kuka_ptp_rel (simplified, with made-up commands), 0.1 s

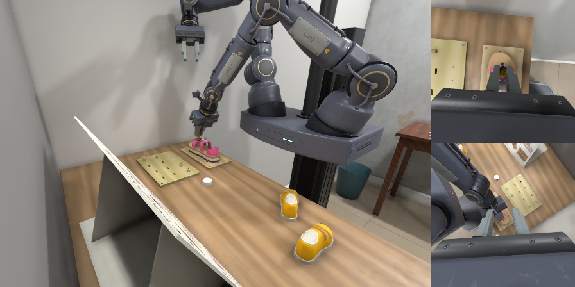R joints 22 -11 -4 108 12 74 88, 333 -309 1184, 24 44 -87, 88 -48 0, 35. L joints -51 72 4 89 9 11 135, 309 -299 878, 1 -50 -87, -100 -2 1, 12. Torso joints 585. Base. Camera 767 447 1173, -55 -75 -37, -81 59 2

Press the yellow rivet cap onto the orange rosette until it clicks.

L: PTP_REL {A1 0.09, A2 0.35, A3 0.02, A4 -0.24, A5 -0.01, A6 -0.11, A7 -0.11}
L: GRIP(0.4)
